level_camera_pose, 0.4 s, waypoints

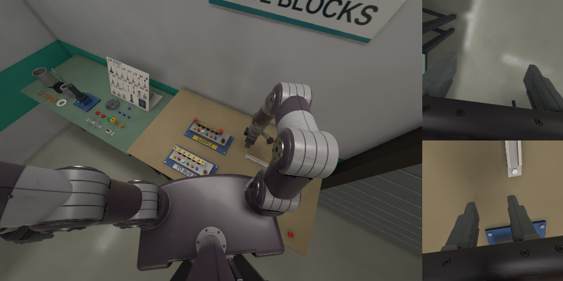R 219 778 392, -1 100 -1, -48 -1 -88, 42. L -491 553 6, 1 100 0, -37 1 -93, 94. Base. Camera 862, 0 89 46, 100 0 0
R555694348499600499452499412042 L377638251501600500463501407094 B500500500

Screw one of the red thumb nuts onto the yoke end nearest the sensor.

R590702356500600500452500412042 L377638252
